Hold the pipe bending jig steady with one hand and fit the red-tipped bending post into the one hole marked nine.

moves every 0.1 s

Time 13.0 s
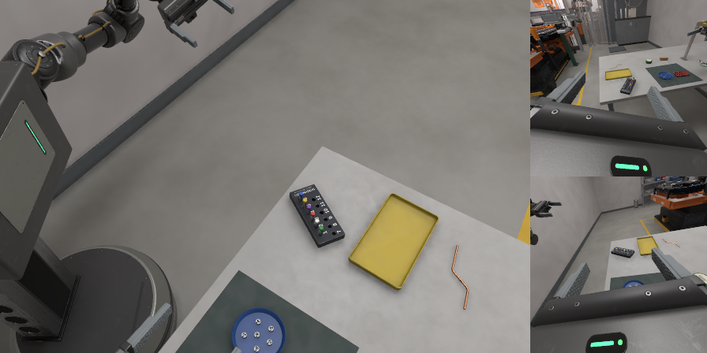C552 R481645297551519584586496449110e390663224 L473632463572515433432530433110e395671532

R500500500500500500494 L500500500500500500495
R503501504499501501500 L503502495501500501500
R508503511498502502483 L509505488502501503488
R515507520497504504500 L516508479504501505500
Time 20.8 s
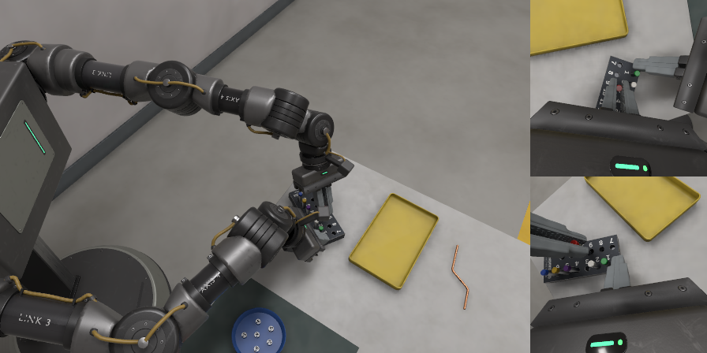C552 R537708368561574529542500409000e458665299 L538702382522589460413499451009e457642420

L505503501
hold
hold
hold
L501502500
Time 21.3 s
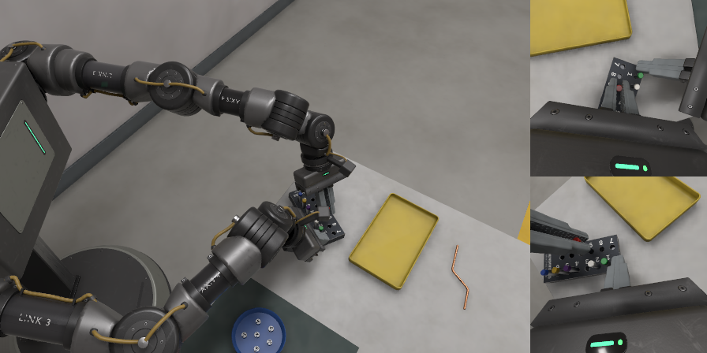C552 R537708368561574529542500409000e458665299 L539703382523589460414500450009e457643420

L501503500e501499503
L501505499e501498506
L501505500e502499505
L500507500e501501504
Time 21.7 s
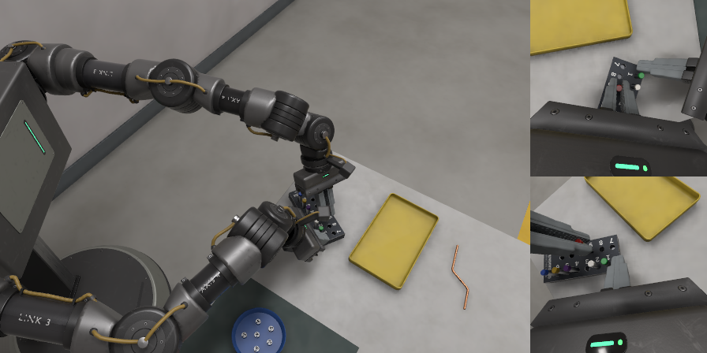C552 R537708368561574529542500409000e458665299 L539704382523589460414500450009e457642421

L501508500e501502503
L501508500e501503502
L501506500e500503500
L501507500e500504500
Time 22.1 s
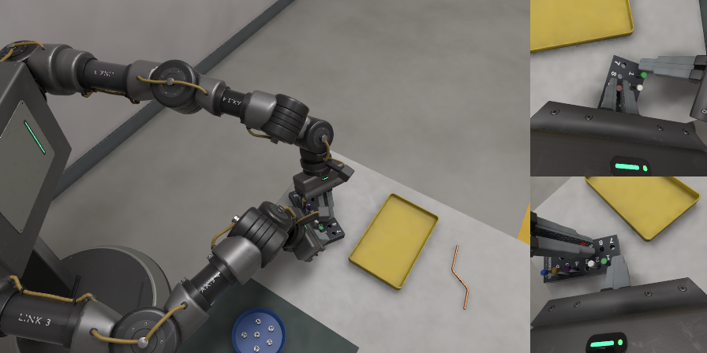C552 R537708368561574529542500409000e458665299 L539707382523589460414500450009e458643422

L501507500e500504500
Le500503500
L501503500
L501502500
hold
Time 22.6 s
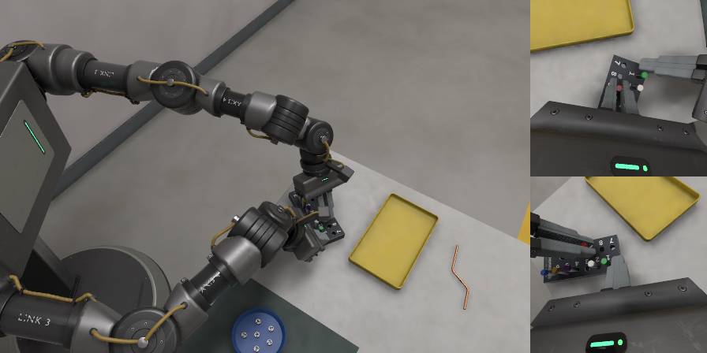C552 R537708368561574529542500409000e458665299 L539707382523589460413500450009e458644422

hold
L501502500500500501513
hold
hold
hold
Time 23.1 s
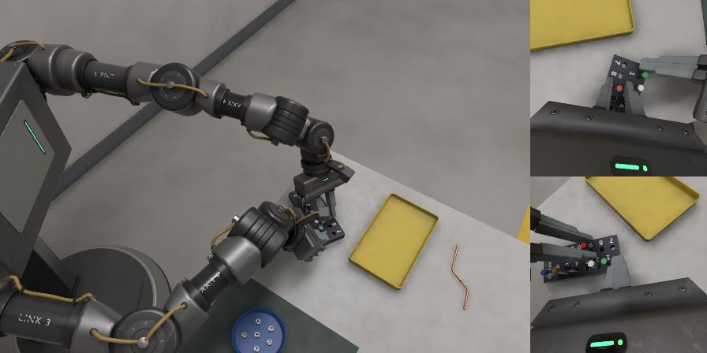C552 R537708368561574529542500409000e458665299 L539708382523589460414500450022e458644422

R500505500 L501499500
R500502500 L501494500
R500497499 L500487500
R498489498 L500479501
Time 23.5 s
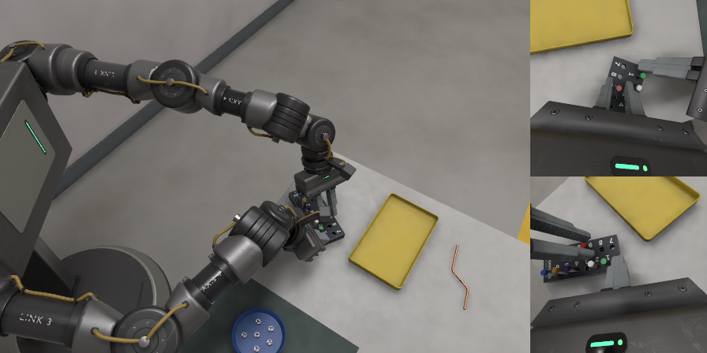C552 R537708368560574528542500409000e458665299 L540704382523589460413499450022e457643422

R495478494500500500510 L497471505500500500523
R490469488500500500509 L493465510
R486464482500500500540 L489464517500500500540
R482462477500500500540 L485465524500500500540
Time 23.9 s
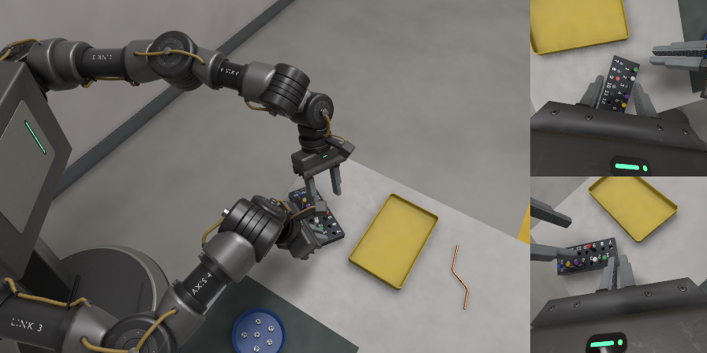C552 R533695362561574529542500409009e458659295 L537691387523589460414500450059e458631429

R480466475500500500540e495477472 L482470528500500500540
R480471474500500500540e494470469 L482475529500500500540
R482479478499500501540e492470473 L484483524500500501530e496485541
R486485482500500501540e492474478 L488488519
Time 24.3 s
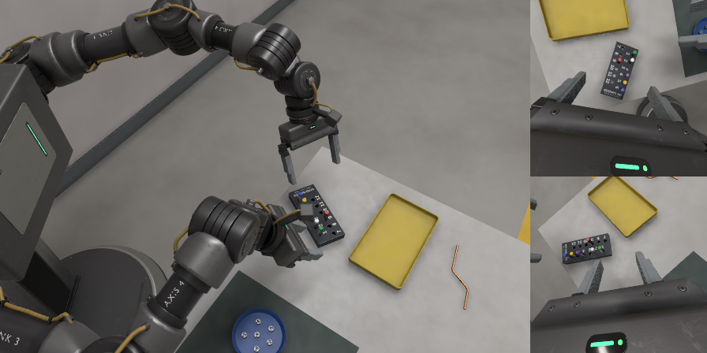C552 R525684353561574528542500409065e455648283 L530681397523589460414500449110e456622449

R491492490500500501540e495482487 L492495511
R496499495500500501538
L500500501
R500501499
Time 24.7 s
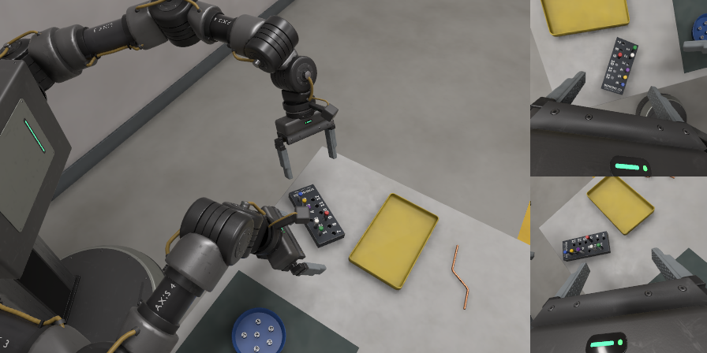C552 R524683351560574528542500409110e454644279 L529681399523589460414499449110e456620454

hold
hold
hold
hold
L499499500
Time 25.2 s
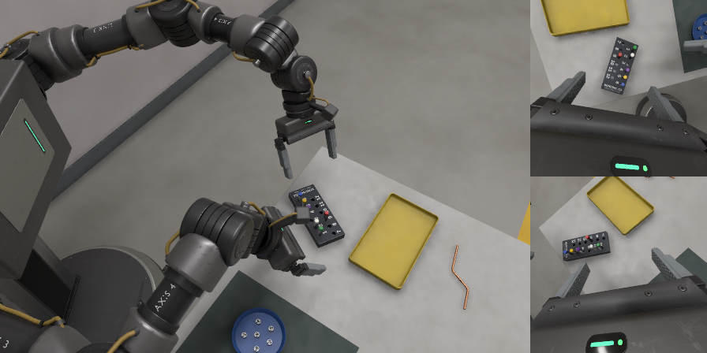C552 R524683351560574528542500409110e454644279 L529681399523589460414499449110e456620454

hold
hold
hold
hold
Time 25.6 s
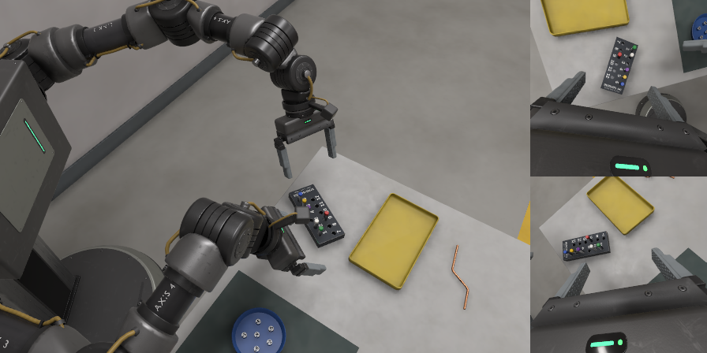C552 R524683351560574528542500409110e454644279 L529680399523589460414499449110e456620454

hold
hold
hold
hold
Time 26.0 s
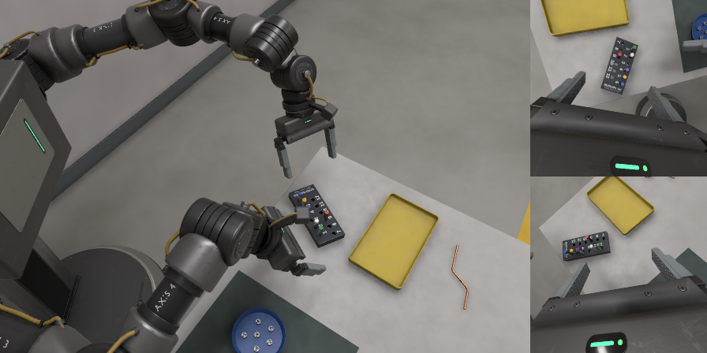C552 R524683351560574528542500409110e454644279 L529680399523589460414499449110e456620454

done
